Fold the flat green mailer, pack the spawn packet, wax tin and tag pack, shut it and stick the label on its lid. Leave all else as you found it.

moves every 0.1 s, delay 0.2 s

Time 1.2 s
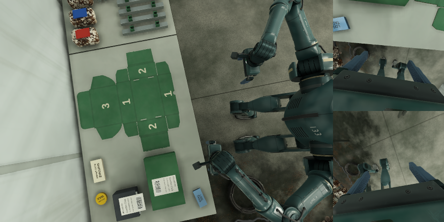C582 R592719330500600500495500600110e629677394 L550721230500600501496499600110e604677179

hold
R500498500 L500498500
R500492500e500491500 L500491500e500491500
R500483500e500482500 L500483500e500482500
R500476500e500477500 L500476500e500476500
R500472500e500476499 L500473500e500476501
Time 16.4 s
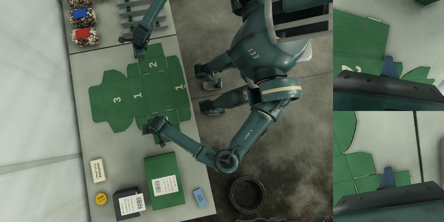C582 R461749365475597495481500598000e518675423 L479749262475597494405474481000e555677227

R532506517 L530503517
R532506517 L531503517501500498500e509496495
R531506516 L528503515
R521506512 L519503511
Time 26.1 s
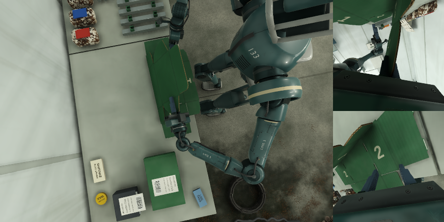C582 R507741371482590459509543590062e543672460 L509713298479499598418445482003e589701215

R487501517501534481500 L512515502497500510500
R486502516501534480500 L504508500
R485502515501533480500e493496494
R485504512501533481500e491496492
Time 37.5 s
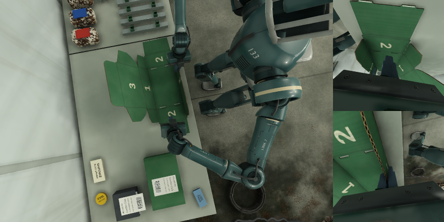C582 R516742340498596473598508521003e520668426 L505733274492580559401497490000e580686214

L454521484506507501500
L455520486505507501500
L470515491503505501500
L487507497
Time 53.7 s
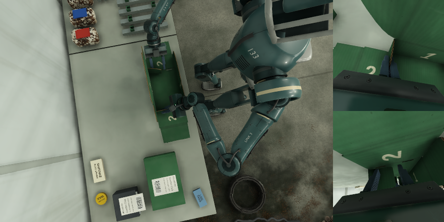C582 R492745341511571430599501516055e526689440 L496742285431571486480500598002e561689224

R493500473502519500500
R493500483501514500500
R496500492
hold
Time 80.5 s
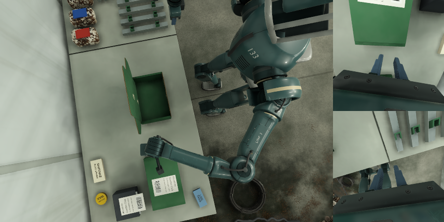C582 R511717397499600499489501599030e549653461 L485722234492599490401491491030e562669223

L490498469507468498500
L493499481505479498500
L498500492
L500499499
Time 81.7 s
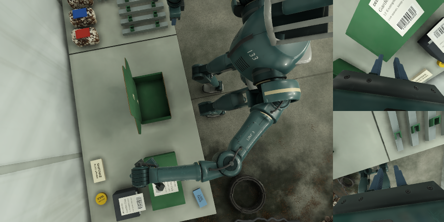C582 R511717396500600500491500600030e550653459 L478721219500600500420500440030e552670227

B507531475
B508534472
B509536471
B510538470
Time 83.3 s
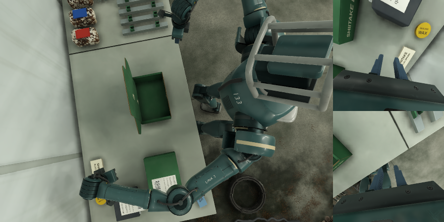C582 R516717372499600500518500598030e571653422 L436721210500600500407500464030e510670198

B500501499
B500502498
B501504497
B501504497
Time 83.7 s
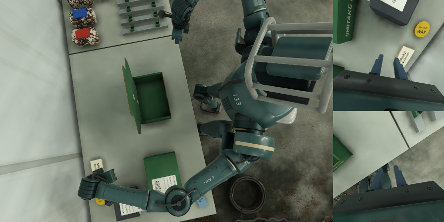C582 R516717371499600500519500598030e571653421 L435721210500600500407500464030e509670197

B501505496
B501506495
B502507494
B502508494
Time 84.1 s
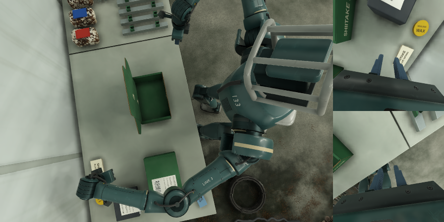C582 R516717370499600500520500598030e572653420 L434721210500600500406500465030e507670197

B502508494
B502509493
B502509492
B502510492
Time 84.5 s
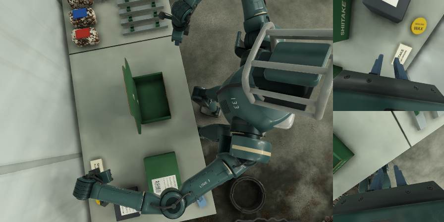C582 R516717369499600500522500598030e573653417 L431721210500600500406500467030e504670195

B502510492
B502511492
B503511492
B503511491
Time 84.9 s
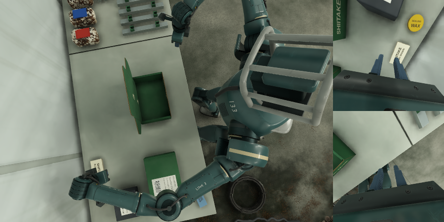C582 R516717367499600500524500597030e574653414 L427721210500600500405500469030e501670194

B503511491
B502511491
B502511492
B502511492
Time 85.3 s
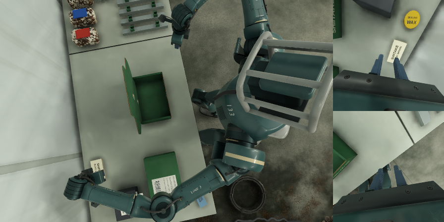C582 R516717364499600500526500597030e575653410 L423721210500600500404500471030e496670192

B502511492
B502510492
B502509492
B502509492
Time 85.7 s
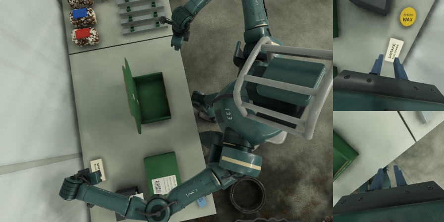C582 R516717362499600500528500596030e576653406 L420721210500600500404500474030e492670190

B502509493
B502508494
B502507494
B502506495
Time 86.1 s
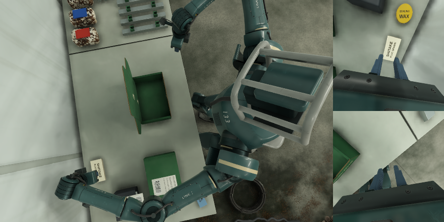C582 R516717360499600500531500595030e577653403 L416721210500600500403500476030e488670189

B501506496
B501505496
B501504496
B501503497
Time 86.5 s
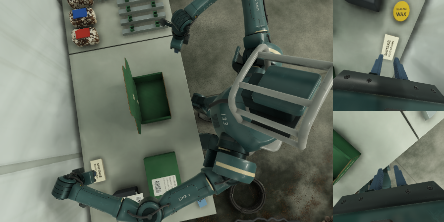C582 R516717359499600500532500595030e577653401 L414721210500600500403500477030e486670188

hold
hold
hold
hold
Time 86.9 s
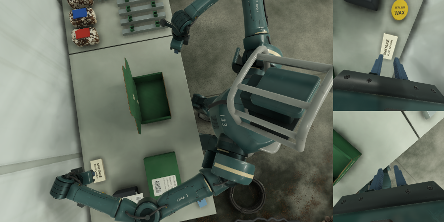C582 R516717358499600500533500594030e578653400 L413721211500600500402500478030e484670187

hold
hold
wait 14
L500522496500500500540
L500540493500500500540
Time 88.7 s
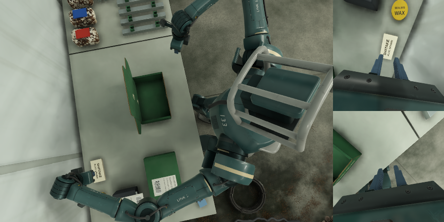C582 R516717358499600500533500594030e578653400 L413721211500600500402500478030e484670187

L500534493500500500540
L500512498500500501538
hold
hold
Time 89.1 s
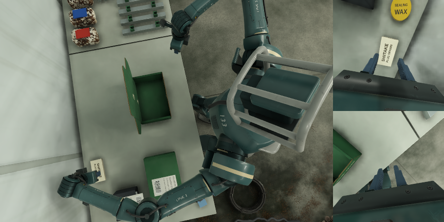C582 R516717358499600500533500594030e578653400 L413732209500600500402500478054e484674186

hold
hold
L500500500
hold
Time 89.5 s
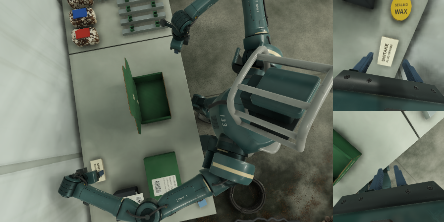C582 R516717358499600500533500594030e578653400 L413732209500600500402500478083e485674186

hold
L500515504500499500497
L500529508
L500536507500500499497
L500532502500500500500
L500526500
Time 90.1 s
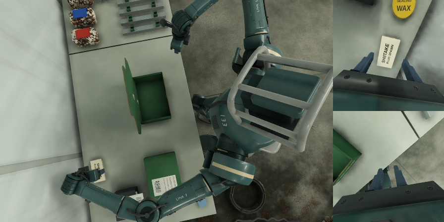C582 R516717358499600500533500594030e578653400 L413738210500600500403500477080e484677187

L501518500500500500497
L500509500
L500503500500500500497
hold
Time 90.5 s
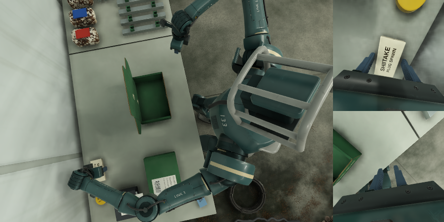C582 R516717358499600500533500594030e578653400 L413749211500600500403500477074e484682188

L500499500500500500497
hold
L500500500500500500497
L500500500
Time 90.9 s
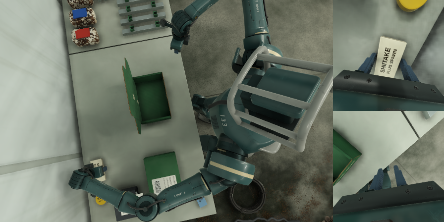C582 R516717358499600500533500594030e578653400 L413750211500600500403500477068e483682188

L500500500500500500497
hold
L500500500500500500497
hold
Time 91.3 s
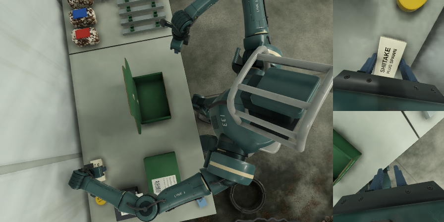C582 R516717358499600500533500594030e578653400 L413750211500600500403500477062e483682188

L500500500500500500497
hold
L500496500500500500497
L500477500
L501456500500500500497
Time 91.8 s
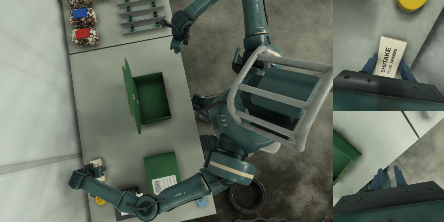C582 R516717358499600500533500594030e578653400 L413750211500600500403500477057e483682188

L507446502500501500500
L516450504500504500500
L531465507500510500497
L546481511500516500500
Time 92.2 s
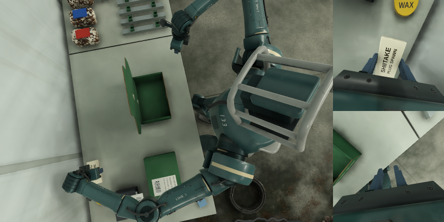C582 R516717358499600500533500594030e578653400 L414735211500600500403500478057e485676186

L557491514500520499500e525495464
L562493515500521499500e526496467
L564495516501521499500
L565495516501521499500
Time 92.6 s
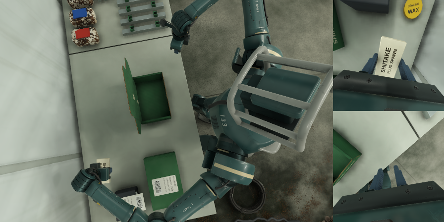C582 R516717358499600500533500594030e578653400 L431724215499600500400499498056e493672172

L564494516500521499500
L565495516500522499500
L564496519500522498500
L563497521500521498500
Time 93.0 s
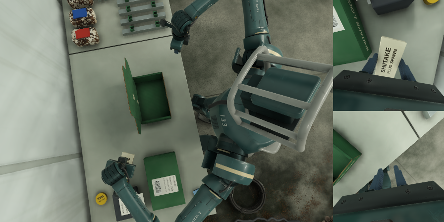C582 R516717358500600500533500594030e578653400 L454722220499600500403499524056e503672161

L561498527501522499500
L558499532501523499500e490492509
L543501543500524499500
L523501554500524499500
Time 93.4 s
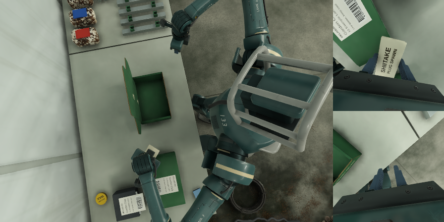C582 R516717358499600500533500594030e578653400 L483720230499600500417499555056e507672158

L505502563500524498500
L492502565500523499500
L485502566501522499500e466492566
L483501565501521500500
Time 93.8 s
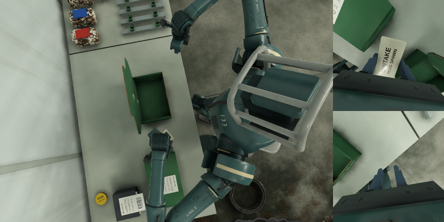C582 R516717358499600500533500594030e578653400 L495721246499600500437500577056e492667175

L482501565501521500500
L483502565501521500500
L488502547501516500500
L494501522
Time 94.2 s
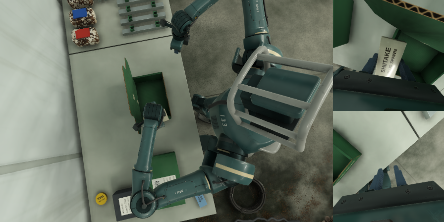C582 R516717358499600500533500594030e578653400 L488721276500600500467500594056e480665202

L498500505
hold
hold
L500510504
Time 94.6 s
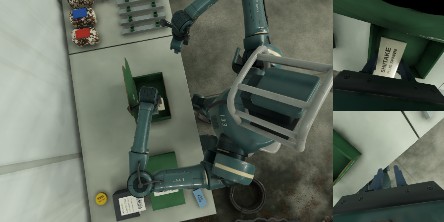C582 R516717358499600500533500594030e578653400 L485722288500600500481500598056e478666213

L500523508500501500500
L501534508
L500538504
L500540500
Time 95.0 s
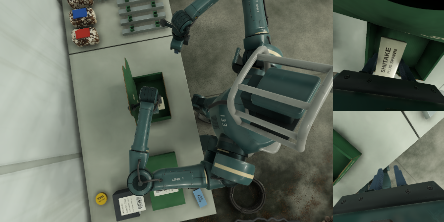C582 R516717358499600500533500594030e578653400 L485726290500600500481500598056e478668215

L500540499e499518502
L500533500e499512503
L500523500500500500515e500508502
L500512500e500507500
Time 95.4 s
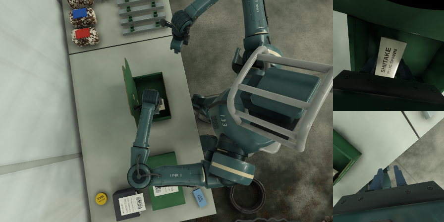C582 R516717358499600500533500594030e578653400 L485742291500600500481500598056e477676217

L500505500
hold
hold
hold
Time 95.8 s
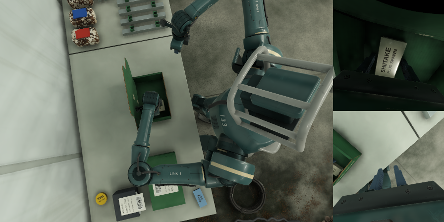C582 R516717358499600500533500594030e578653400 L485749291500600500481500598071e477679218

hold
hold
L501499500
hold
L500499500
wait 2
L500477500
